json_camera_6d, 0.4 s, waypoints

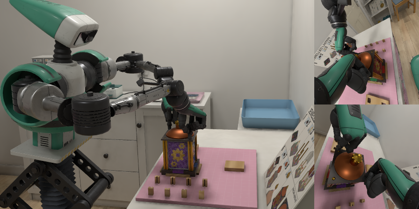R 118 112 1313, 6 97 25, 69 -22 69, 0, tips 21 44 80, 18 45 124, 6 44 74, -10 40 66, -22 38 60. L 51 86 1428, 5 97 22, -28 -19 94, 0, tips 21 -44 80, 18 -45 124, 6 -44 74, -10 -40 67, -23 -39 60. Base. Camera 585, -4 -97 -24
{"right": {"position": [0.118, 0.112, 1.313], "rotation": [-0.724, -0.129, 0.678, 0.687, -0.220, 0.692], "gripper": 0.000, "thumb": [0.021, 0.044, 0.080], "index": [0.018, 0.045, 0.124], "middle": [0.006, 0.044, 0.074], "ring": [-0.010, 0.040, 0.066], "little": [-0.022, 0.038, 0.060]}, "left": {"position": [0.051, 0.086, 1.428], "rotation": [-0.959, 0.112, -0.260, -0.278, -0.193, 0.941], "gripper": 0.000, "thumb": [0.021, -0.044, 0.080], "index": [0.018, -0.045, 0.124], "middle": [0.006, -0.044, 0.074], "ring": [-0.010, -0.040, 0.067], "little": [-0.023, -0.039, 0.060]}, "base": [0.000, 0.000, 0.000]}

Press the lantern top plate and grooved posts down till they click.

{"right": {"position": [0.119, 0.113, 1.312], "rotation": [-0.724, -0.132, 0.677, 0.687, -0.211, 0.695], "gripper": 0.000, "thumb": [0.022, 0.044, 0.081], "index": [0.017, 0.047, 0.124], "middle": [0.006, 0.044, 0.074], "ring": [-0.009, 0.039, 0.067], "little": [-0.022, 0.038, 0.060]}, "left": {"position": [0.052, 0.087, 1.429], "rotation": [-0.960, 0.105, -0.261, -0.278, -0.203, 0.939], "gripper": 0.000, "thumb": [0.021, -0.044, 0.081], "index": [0.017, -0.048, 0.125], "middle": [0.007, -0.043, 0.074], "ring": [-0.010, -0.040, 0.067], "little": [-0.023, -0.039, 0.060]}, "base": [0.000, 0.000, 0.000]}
